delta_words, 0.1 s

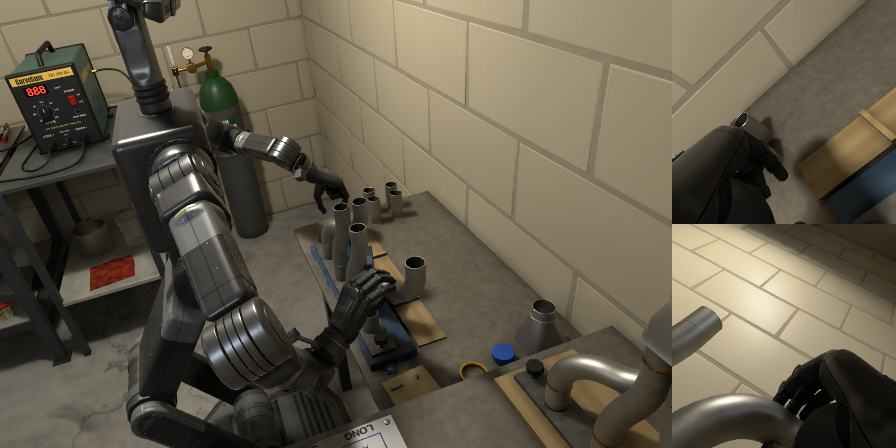R 4 674 804, 78 19 60, 9 -98 19, 31, tips 15 22 124, 22 67 125, 4 68 125, -12 69 121, -27 66 109. L -109 750 1273, 0 100 1, -97 0 -24, 26, tips 15 -18 124, 15 -75 125, 6 -43 75, -10 -40 66, -21 -39 60. Base. Camera 876, -7 53 84, 99 13 0

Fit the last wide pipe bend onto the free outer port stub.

R left 1 down 2 tipleft 1 close 15t500531491i499484495m500491497r500498500l500499500 L right 0 close 1t500500500i500500500m500500500r500500500l500500500 B500500500
